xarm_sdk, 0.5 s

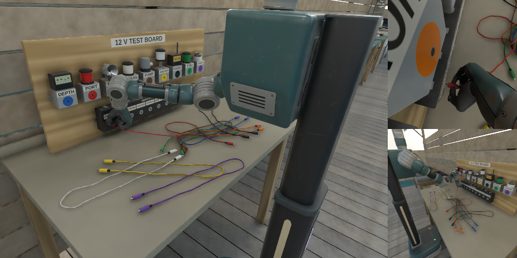R 668 38 67, 51 39 -77, -12 -85 -51, 0, tips 15 37 106, 18 57 108, 6 45 62, -10 44 55, -22 42 50. Base. Camera -170 574 557, 53 -71 -46, -78 -62 5
arm.set_servo_cartesian([668.5, 37.8, 66.7, -146.6, -22.6, -22.5])
arm.set_gripper_position(0)
arm.move_thumb(15.1, 36.7, 106.1)
arm.move_index(18.4, 57.4, 108.3)
arm.move_middle(6.1, 45.5, 62.1)
arm.move_ring(-10.3, 43.5, 55.3)
arm.move_little(-21.9, 42.4, 50.2)
base.move(0.0, 0.0, 0.0)

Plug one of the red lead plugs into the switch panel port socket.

arm.set_servo_cartesian([682.5, 36.1, 72.6, -146.4, -23.0, -22.1])
arm.move_thumb(22.8, 66.3, 81.2)
arm.move_index(26.5, 27.0, 82.3)
arm.move_middle(6.0, 45.4, 62.2)
arm.move_ring(-10.4, 43.7, 54.9)
arm.move_little(-21.4, 42.4, 50.3)
base.move(0.0, -0.1, 0.0)
